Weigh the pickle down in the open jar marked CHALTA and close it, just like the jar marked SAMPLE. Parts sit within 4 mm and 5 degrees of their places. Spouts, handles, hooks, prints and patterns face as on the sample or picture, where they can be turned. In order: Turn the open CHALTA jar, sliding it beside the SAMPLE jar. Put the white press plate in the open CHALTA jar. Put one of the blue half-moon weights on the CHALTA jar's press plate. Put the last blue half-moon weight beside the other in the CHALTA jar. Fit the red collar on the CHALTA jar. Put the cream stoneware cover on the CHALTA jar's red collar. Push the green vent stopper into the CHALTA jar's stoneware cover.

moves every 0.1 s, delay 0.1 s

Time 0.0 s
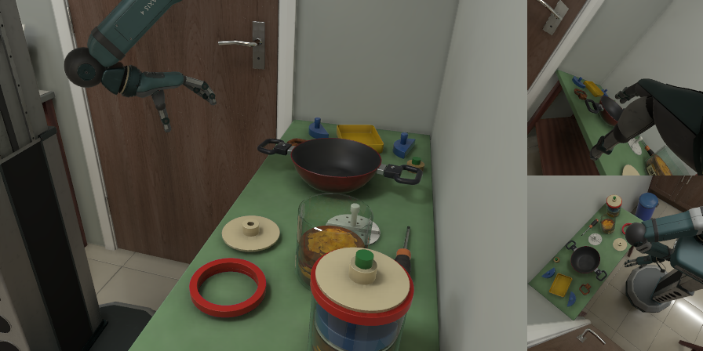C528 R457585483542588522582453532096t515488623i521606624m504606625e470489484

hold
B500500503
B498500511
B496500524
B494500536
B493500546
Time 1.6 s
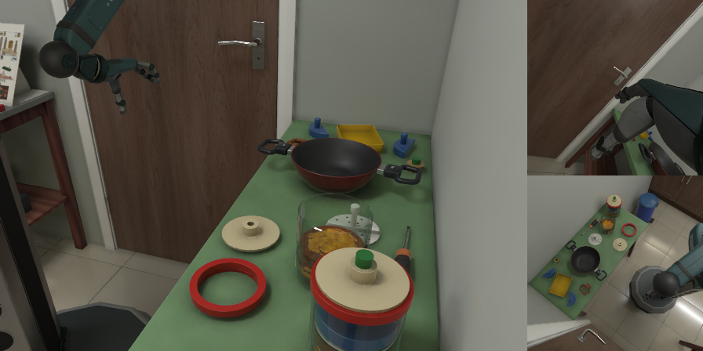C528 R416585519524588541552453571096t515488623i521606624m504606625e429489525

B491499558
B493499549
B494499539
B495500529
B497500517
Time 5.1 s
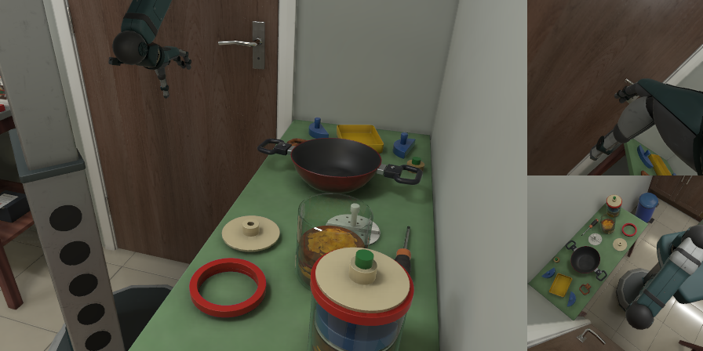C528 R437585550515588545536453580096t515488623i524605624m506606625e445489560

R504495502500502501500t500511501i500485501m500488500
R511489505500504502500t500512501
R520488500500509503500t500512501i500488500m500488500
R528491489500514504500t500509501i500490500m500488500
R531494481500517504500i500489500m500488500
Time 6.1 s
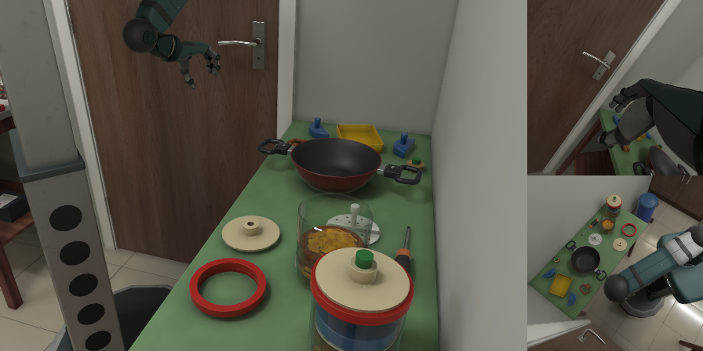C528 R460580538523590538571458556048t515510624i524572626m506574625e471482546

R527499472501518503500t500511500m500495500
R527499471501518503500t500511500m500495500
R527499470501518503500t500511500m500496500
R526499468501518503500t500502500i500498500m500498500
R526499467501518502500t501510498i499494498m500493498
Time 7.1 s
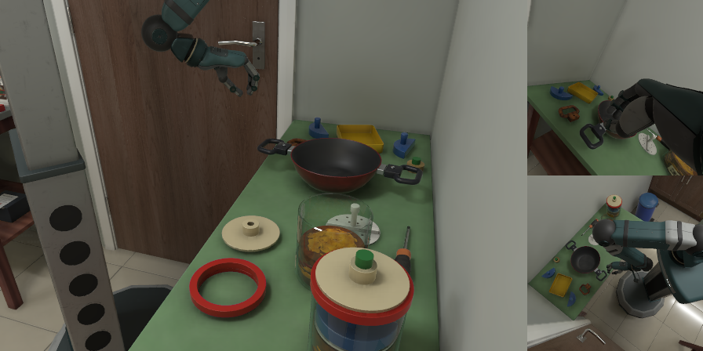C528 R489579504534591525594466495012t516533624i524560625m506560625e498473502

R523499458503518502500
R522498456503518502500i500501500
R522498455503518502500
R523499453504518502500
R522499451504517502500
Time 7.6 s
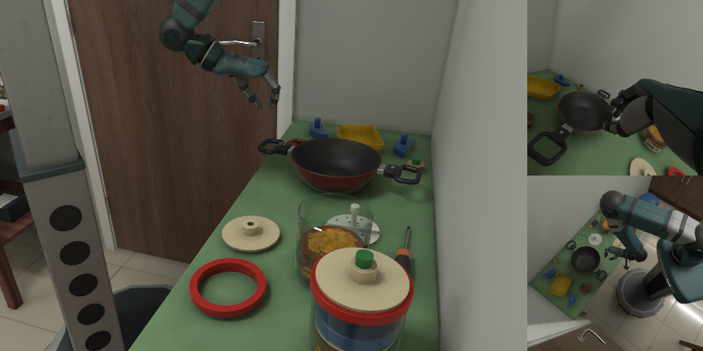C528 R502578481538591518588471462017t515531625i524563625m506562625e500464477

R521498450504517502500
R520498449504516502500
R520498449504515501500
R520498449505515501500
R519498449505514501500
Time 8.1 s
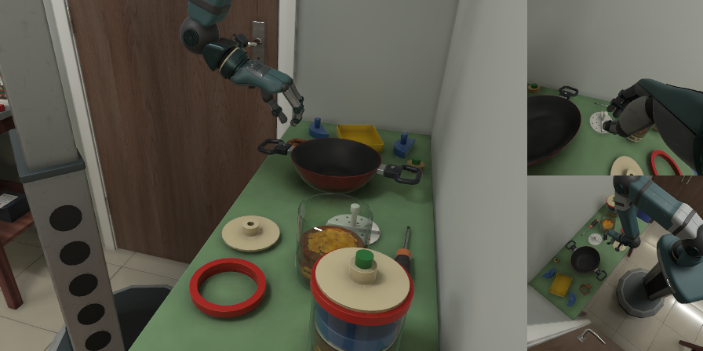C528 R515578454540591515573479435017t515531625i524563625m506562625e495454456

R518498449505514501500
R518498448505513501500
R517500448505513500500
R516503448506513500500
R511513454506512500500
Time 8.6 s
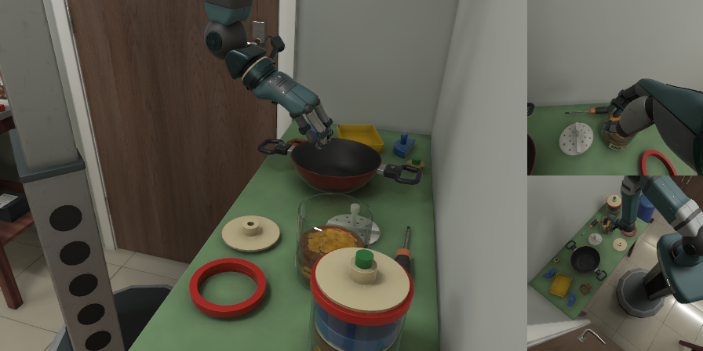C528 R526578427542589514554487417017t515531625i524563625m506562625e487447442

R505526462506511500500
R497529478505508500500
R489523495502504500500
R489513503501502500500
R494505502
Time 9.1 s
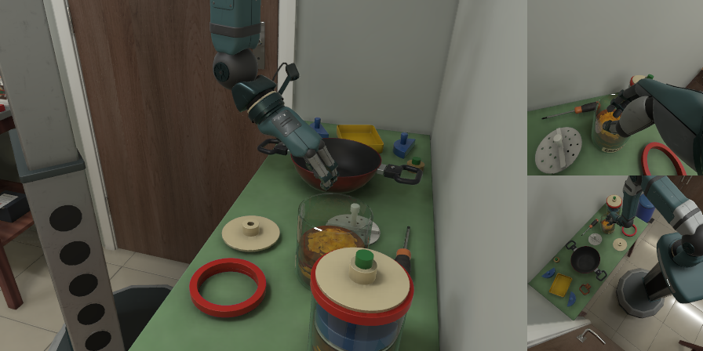C528 R526589415544588516541495409017t515531625i524563625m506562626e484457434

hold
hold
R499506499
R499512499
R499516499
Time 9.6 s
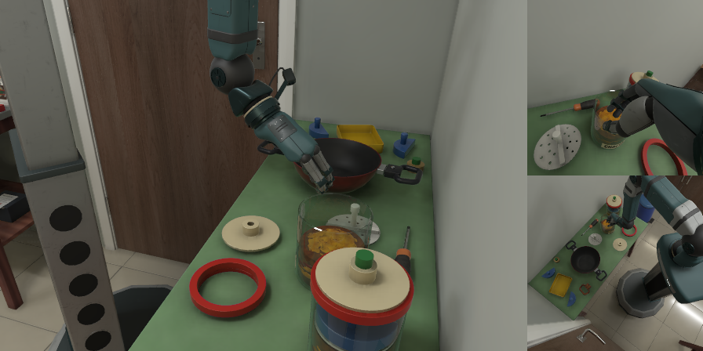C528 R525592415544588516541496409017t515531625i524563625m506562626e484459434

R499517499
R499515499
R499513500
R499508500
hold
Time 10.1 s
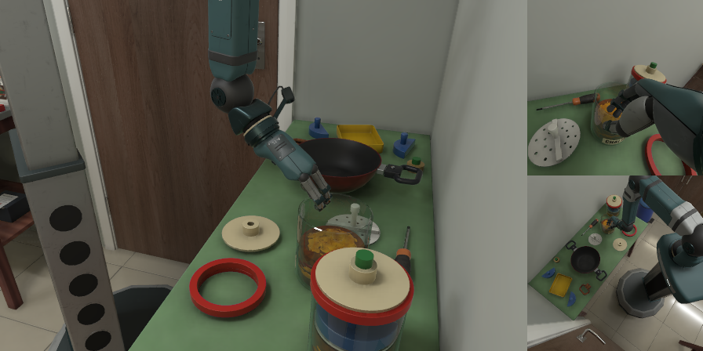C528 R525600415544588515540496409017t515531625i524563625m506562626e485468433

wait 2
Rt500507500i500495500m500495500
hold
Rt500507500i500495500m500494500
Rt500506500i500495500m500494500
Rt500506500i500495500m500494500
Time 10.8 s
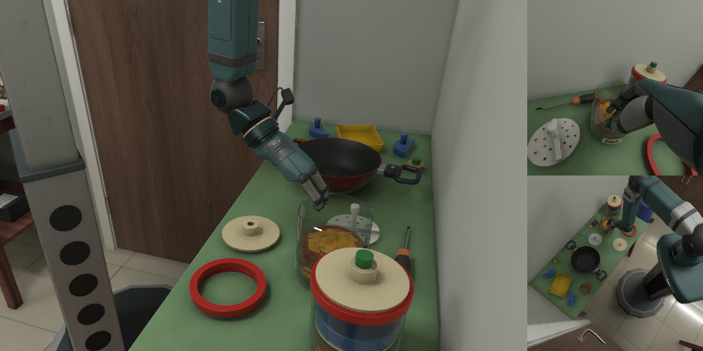C528 R525600415544588515540496409005t515537625i524558625m506557626e485468433

Rt500501499i500494500m500494500
Rt500504499i499497500m500498499
Rt501515495i498495498m500494496
R500500501500499501500t503526490i497491496m499490494
Rt504532485i497488494m499487492
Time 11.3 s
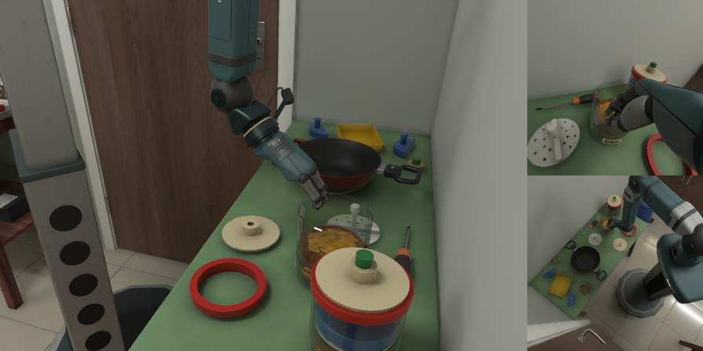C528 R525600415544588515540496409001t515538625i524554626m506554626e484468433

R500500500500500500500i497487494m499486492
R499500498499498502500i497486494m499485492
R497499496497495506500
R495498495495492509500
R493499494493489511500
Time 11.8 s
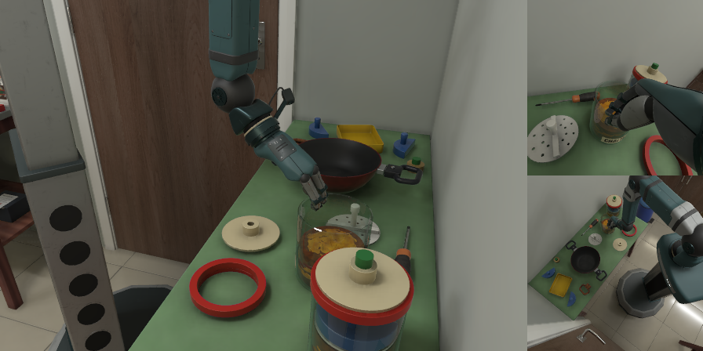C528 R524600414539591515544495410000t514540625i524554625m503554626e484467433

R491499493492488512500
R490499493492487512500
R490499492492487512500
R489500491492487511500
R489500490491487510500
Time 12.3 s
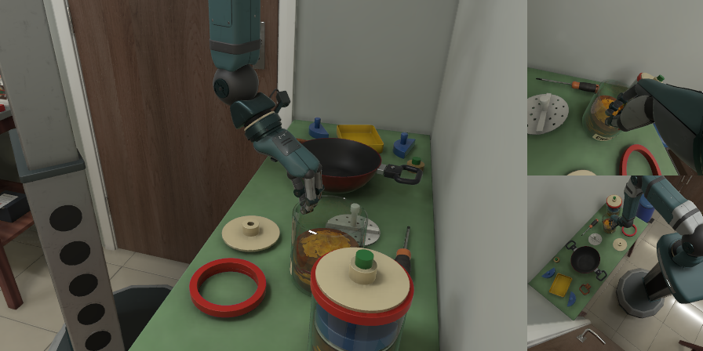C528 R520600411518598508564494423000t515540625i523553625m501553626e483462431

R489500489490486510500t503531485m504485490
R490500489490486509500
R490500488490486509500t502531485i497487494
R491500487489486508500
R491500487488487507500t500530486m501485491
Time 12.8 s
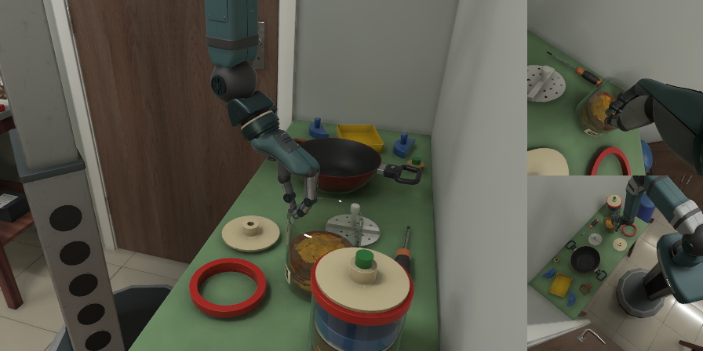C528 R515600406501600492582495443000t516540625i524554625m504554626e481461429

R492500488489488507500
R493500489490489506500
R495500491492492504500m503484490
R496500494
hold
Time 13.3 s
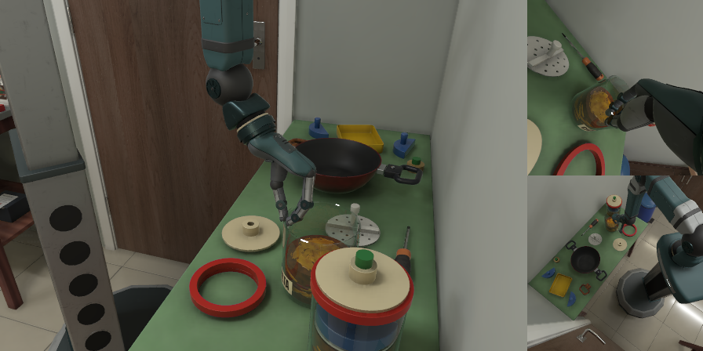C528 R512600401494596474592495462000t515540625i523553625m502553626e480462428

Rt500531486m498487493
hold
Rt499516494i499494498m498494497
Rt501500500i500499500m503499499
R498500500t501497500i500502500m503501499
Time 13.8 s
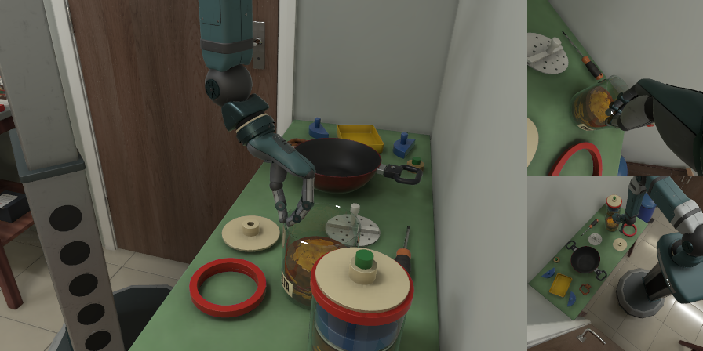C528 R512600400494596473593495462000t515540625i523554625m505554626e480462427

Rt500495500i500503500m502503499
R499499500t500490499i500511500m501511499
R499496500t500488499i501515500m501514499
R499491500t500492499i500513499m498511499
R500486500i500503500m498504500
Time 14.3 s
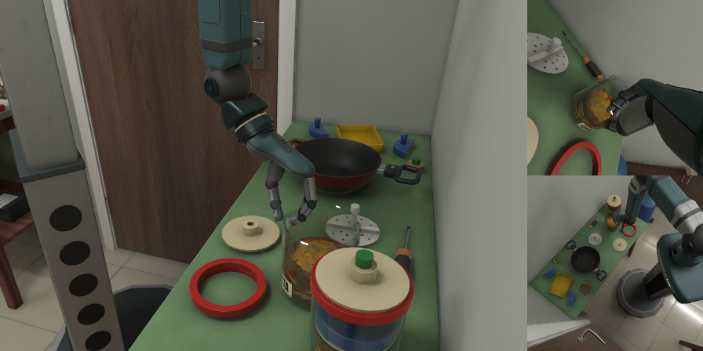C528 R511599400494596473593495463018t516531625i524564626m509563625e480461427

R504480503499498500500i499498500
R509474509498495501500i500496500
R518480518497490502500i500498500m499499500
R529497528495485502500
R536512535495483502500
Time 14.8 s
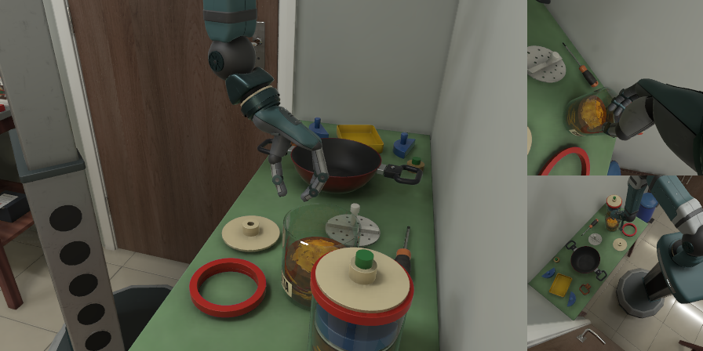C528 R515589404495595470595495470025t516527624i524567625m507567625e481451431

R538520537495483502500
R537522537494483501500
R536522537494483501500
R536525537494484501500
R534529535495485501500
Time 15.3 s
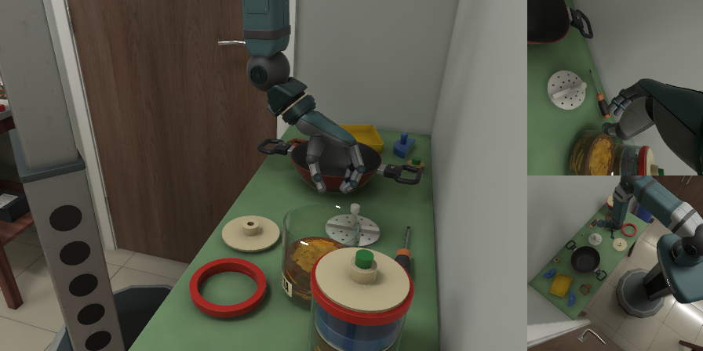C528 R535598423504591459600497503025t516527624i524567625m506567625e492462446

R527531528495487500500
R516530519496491500500
R508526510498495500500
R503522504
R501515502
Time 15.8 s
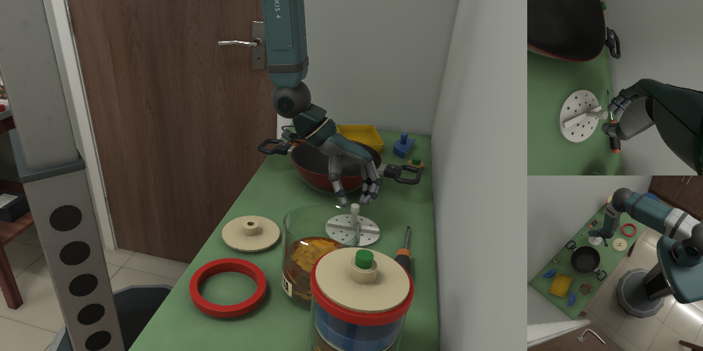C528 R547614434511588453597500523025t516527624i524567625m506567625e495480455

hold
hold
hold
hold
R499500501t500504500i500495500m500496500
hold
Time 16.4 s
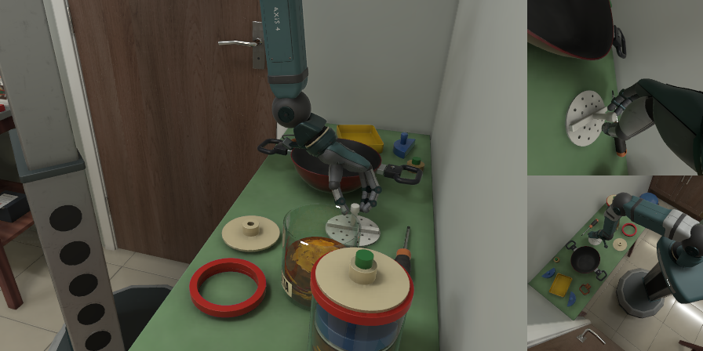C528 R547617435512588453597499523025t516527624i524566625m506567625e495484456

R499500501i500495500m500496500
Rt499503500i500495500m500496500
Rt499503500i500495500m500496500
Rt500503500i500495500m500496500
Rt500499500i500499499m500496500
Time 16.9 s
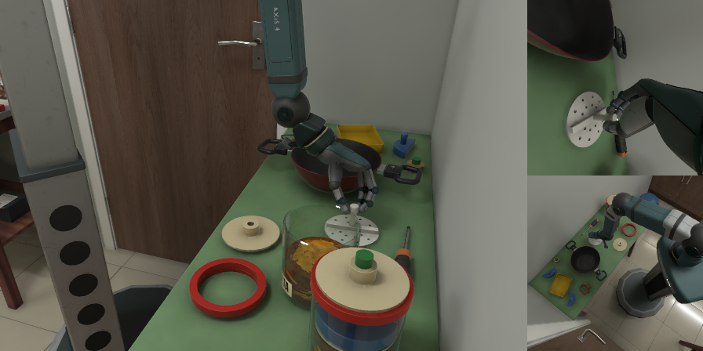C528 R547617435512588454597499523013t515531624i524560626m506560625e495484456

Rt501503499i499497499m500500499
Rt501508498i499496499m500499499
Rt501511497i499495499m500498499
Rt501509498
Rt501509498i499494498m500496499
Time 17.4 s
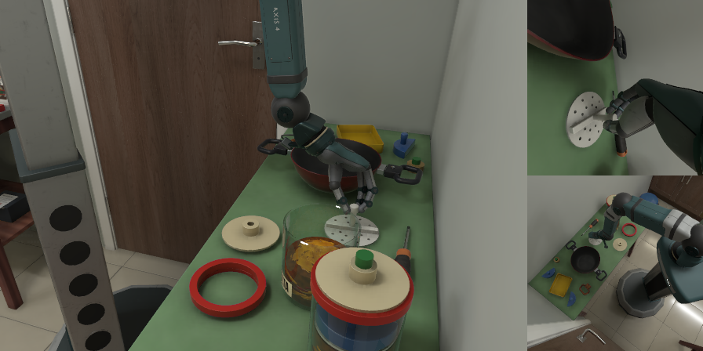C528 R547618435512588454597499523011t515532624i524559626m506559625e495484456

hold
Rt501510497
hold
R500498500
R500488500
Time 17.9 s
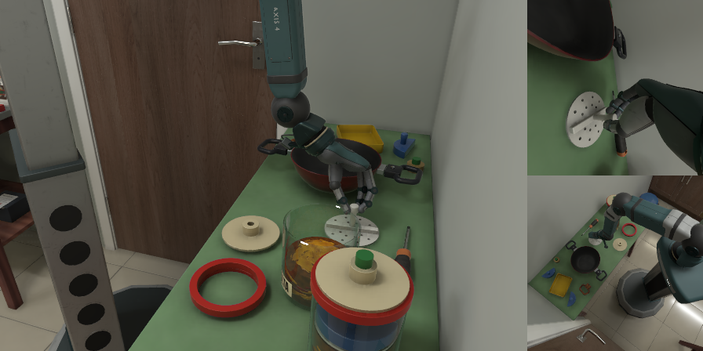C528 R547617435512588454597499523011t515533624i524558626m506559625e495484456

R500476499
R499463497500501501500
R497453494501501502500
R495448490501502502500t501511497i498493498m500495498
R493449484501504502500t501512496i498492497
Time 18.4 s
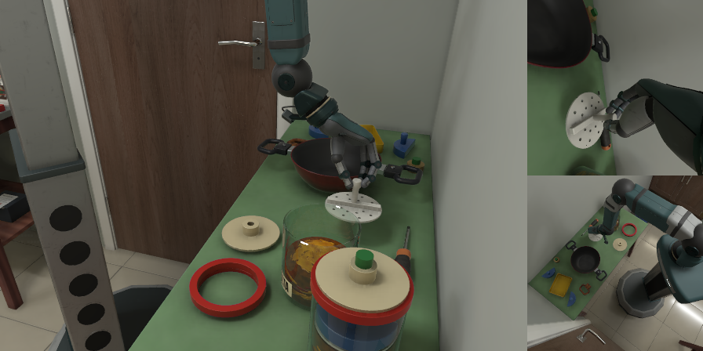C528 R546599434510588454598501522011t515533624i524558626m506559625e496468455

R489453476501505502500
R485459469501507502500
R481468461501509502500
R479477455501510502500
R477485452501510502500
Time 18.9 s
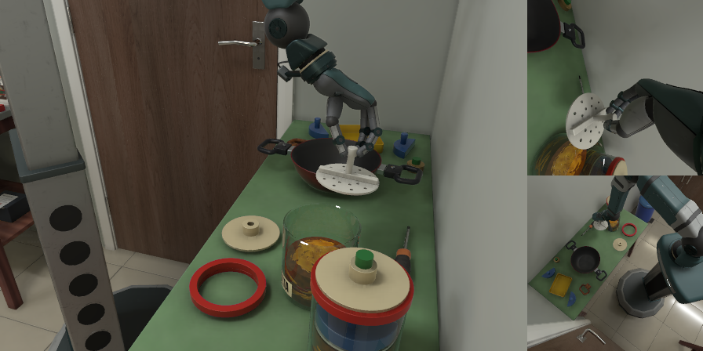C528 R538577418501589455600503509010t515533624i524558625m507559625e489444448

R476490451501510502500
R477498453501510502500
R480506458501509502500
R486514473500506501500
R494516488
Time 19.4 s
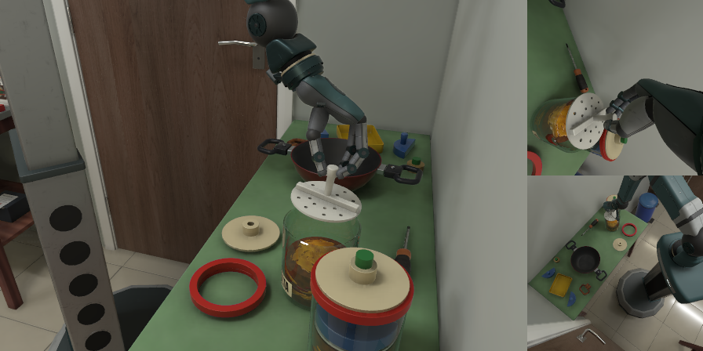C528 R527576395490590457599507491010t515533624i524558625m507559625e480442435

R498510497t502510497i499494498
Rt502508498i499495498m499496498
R499500500500500500500
hold
Rt501509498m500497499
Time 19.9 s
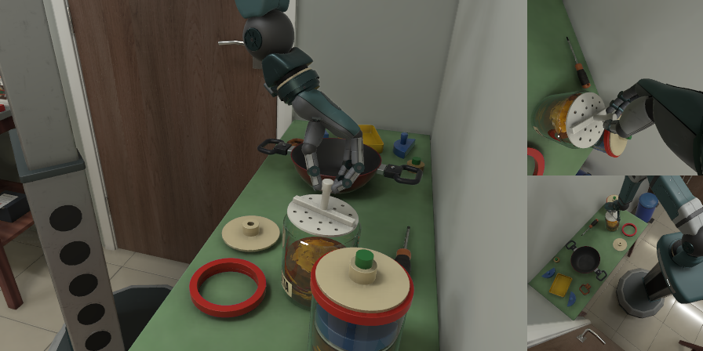C528 R526580393490590457599507490011t515532624i524558625m506558625e480446432

hold
hold
R500502499503502501500
R500504498505504501500
R500506498503503501500
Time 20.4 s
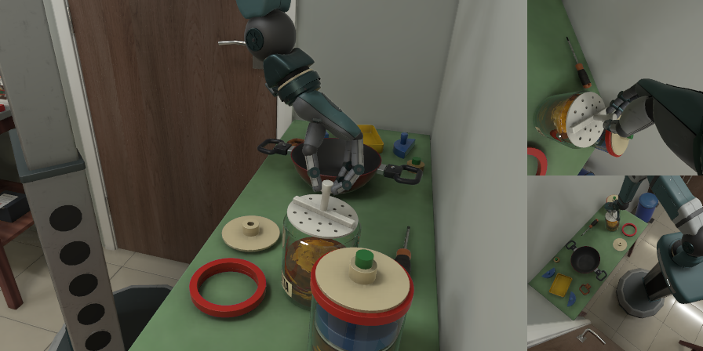C528 R526581393488591460599508489011t515533624i524558625m506559625e480446432

R500506500
R501505500
R502504499500500500500
R502505498
R501505499
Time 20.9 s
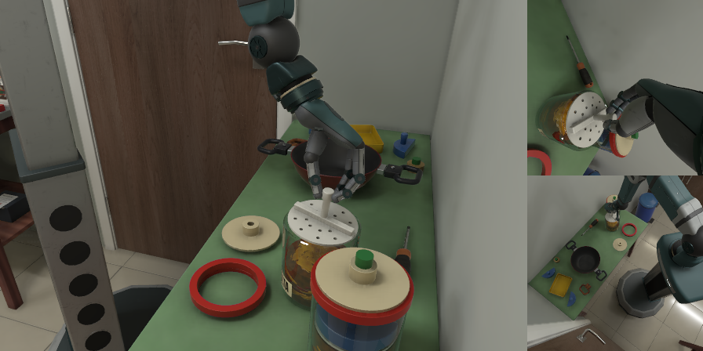C528 R526584392487591462599509487011t515533624i524558625m506559625e480449432

R500505500
R499505501499500498500
R496507504496500494500
R494508505493500492500
R495505504495500494500
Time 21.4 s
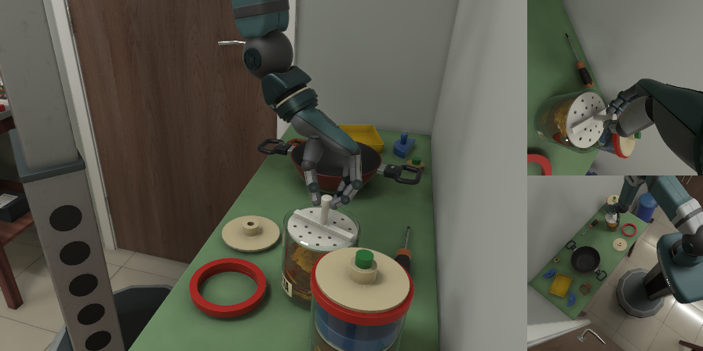C528 R526587393491590458599503486011t515533624i524558625m506559625e481452431

hold
R500500500
hold
R500501500
R500507500
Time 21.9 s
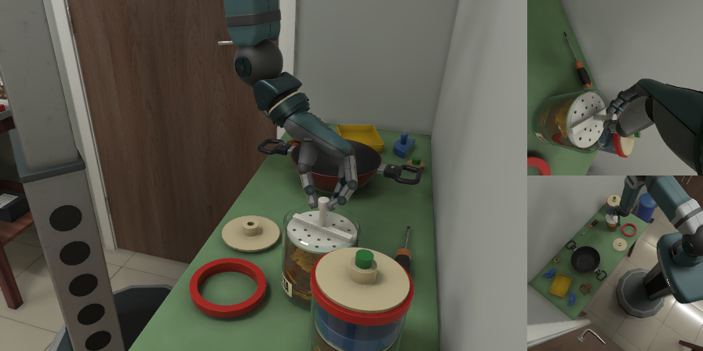C528 R525588393495589456599499486011t515533624i524558625m506559625e481454431

R500513500499499500500
R500517500
R500518501t500509497i499495499
R500514501
R500511501
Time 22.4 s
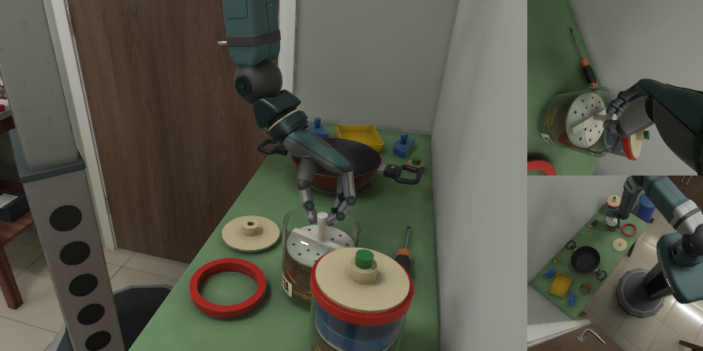C528 R525596394495589455599499487011t515533624i524559626m506559625e482461430

R500509500
R500507500
R500503500
R500501501
hold
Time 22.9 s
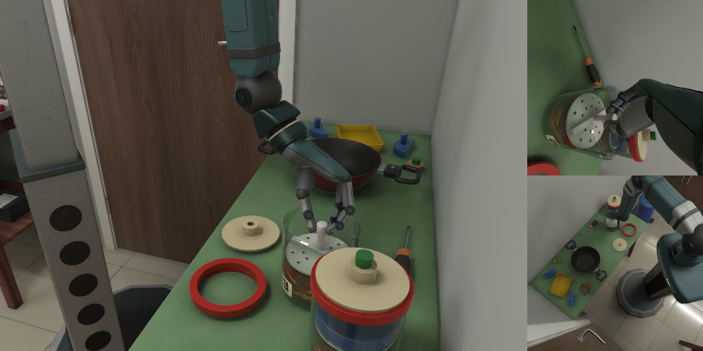C528 R525600394495589455599499487011t515533624i524558626m506559625e482466430

hold
R500500499503504498500
R500499499506508495500
R499499499509513493500
R499499498511516491500
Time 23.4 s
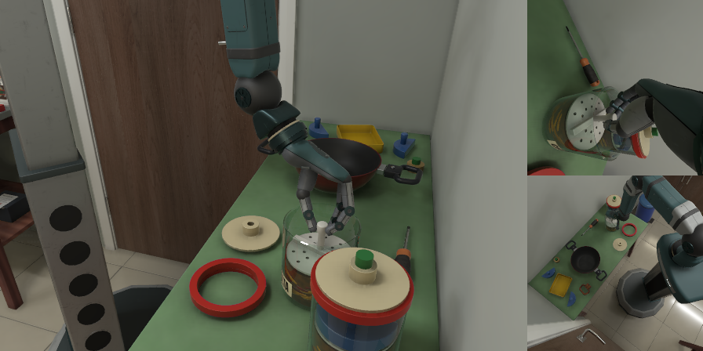C528 R525600394496592461598495479011t515533624i524558626m506559625e482466430

R500499498512518490500
R499499498512518489500
R499499498512518489500
R499500498512518489500
R499500498512518489500
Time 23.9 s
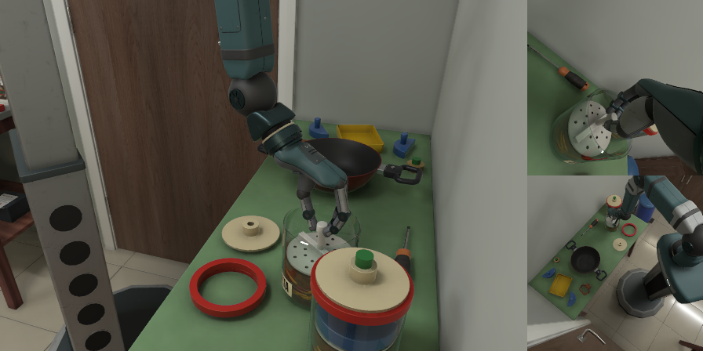C528 R525600393505598484583486446010t514533624i524558626m506559625e480465428

R498500499512517490500t502508498m500495497
R498500499512517490500
R498500499512517489500
R498501499510515491500
R499501499507511493500
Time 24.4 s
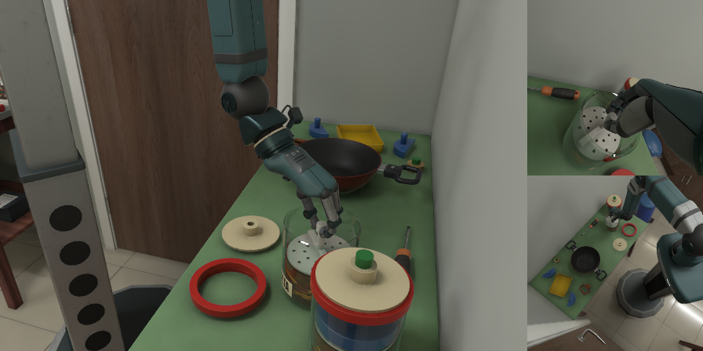C528 R525600393522597502558488419010t514533624i524558626m506559624e479466426

R500500500504506496500t502508498m500497499
hold
hold
R500500500
Rt502506499i499497499m500498500
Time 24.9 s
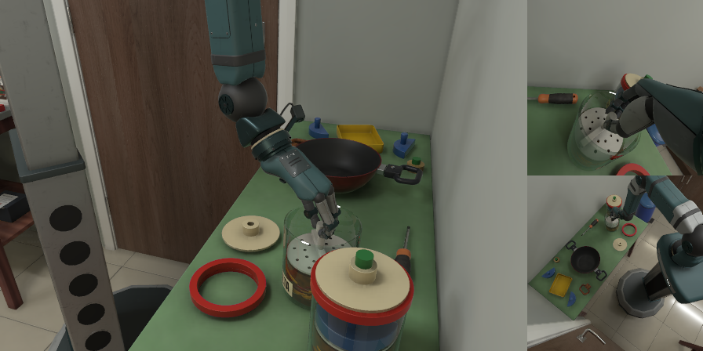C528 R525600393527596505551490415010t515533624i524558626m507559624e479467426

Rt500502500i500499500m500499500
Rt500499500i500501500m500501500
Rt500497500i500503500m500503500
Rt500495500i500505500m500505500
Rt500492500i500511499m500509501
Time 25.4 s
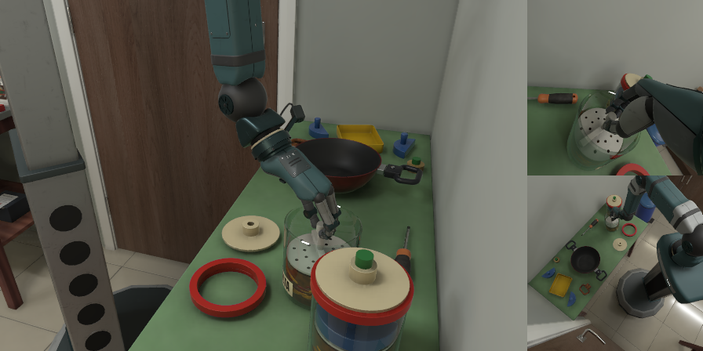C528 R525600393527596505551490415016t515530624i524561626m507561624e479467426

Rt500496500i500508499m500506501
hold
Ri500501500
hold
R500498500
R500489500
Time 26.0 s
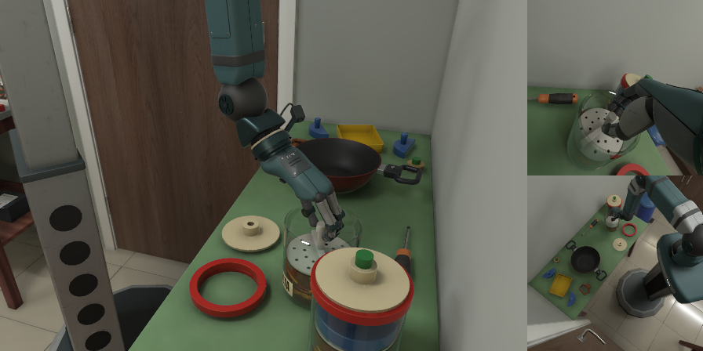C528 R525600393527596505551490415027t515526624i524568625m507567625e479467426

R500480502
R501472511503500501500
R503469522506500501500
R505474536507498502500
R506483546508497503500
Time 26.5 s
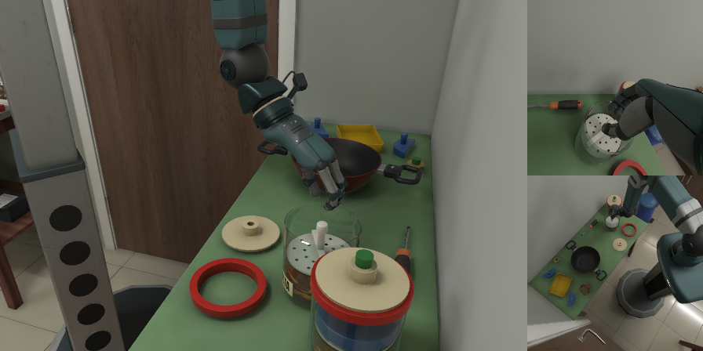C528 R525587400526596510551495414027t515526624i524568625m507567625e479454428

R507489551508496503500
R507491552508496503500
R507492553508495503500
R508493553507495504500
R508493554507494504500
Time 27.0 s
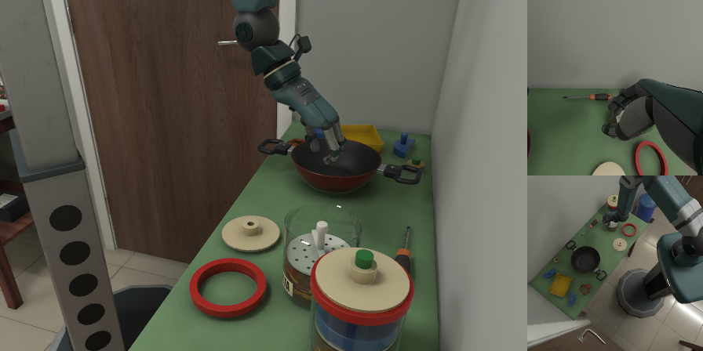C528 R528581428519595525558510419027t515526624i524568625m507567625e485443441

R508492554507494504500
R508492553507494505500
R508493554506494505500
R508492554506494505500
R508492554505494506500
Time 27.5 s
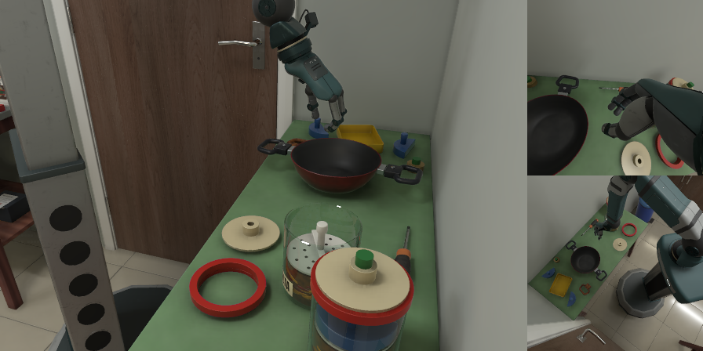C528 R531577457507592537565524428027t515526624i524568625m507567625e490436458

R508492554505494506500
R508493554504494506500
R508492554504493506500
R508492555503494507500
R507493555503494507500
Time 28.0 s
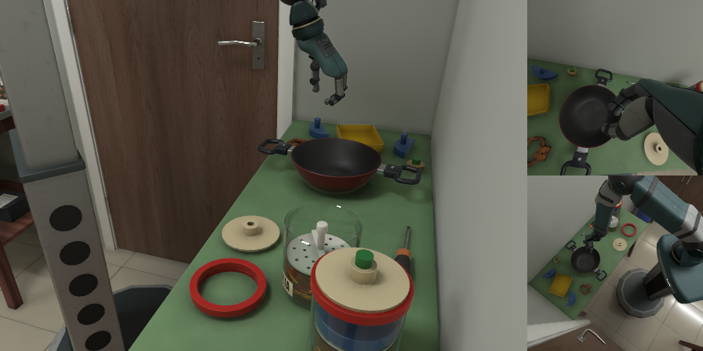C528 R534573485491589544569537438027t515526624i524568625m507567625e492431477

R507492555502494507500
R508492554502494507500
R508492554501495507500
R507493554501496507500
R507493555500496506500
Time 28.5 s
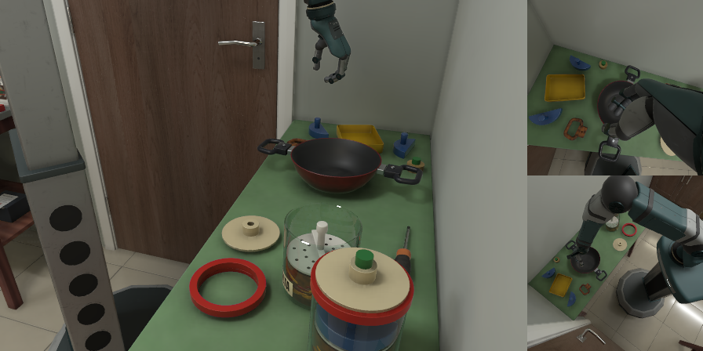C528 R537568515475586545569549446027t515526624i524568625m507567625e491430495

R506492554500496506500
R506492553499496507500
R507493553499496507500
R507494554499497506500
R507498553498498506500
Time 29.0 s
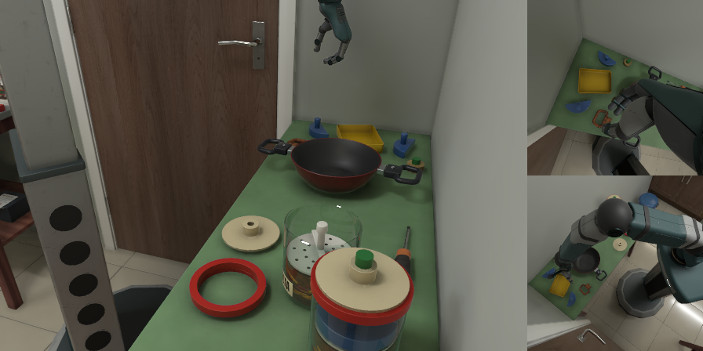C528 R539564544461582542566556451027t515526624i524568625m507567625e488435511

R506503549498498506500
R504511535498499504500
R502516519499501503500
R501511507
hold
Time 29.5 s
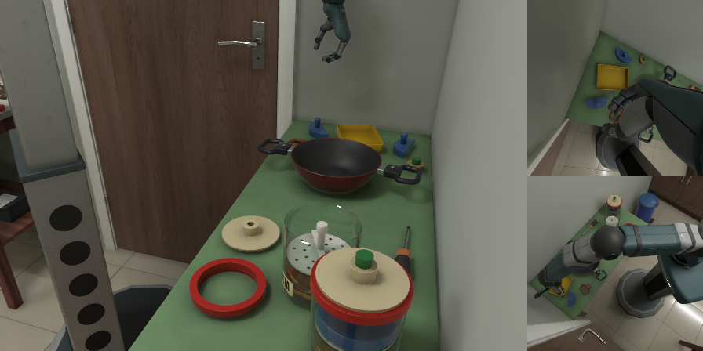C528 R541569563453580538562560449027t515526624i524568625m507567625e488449523

R500500500
hold
hold
R500503499e500503500
R500509499e500509500
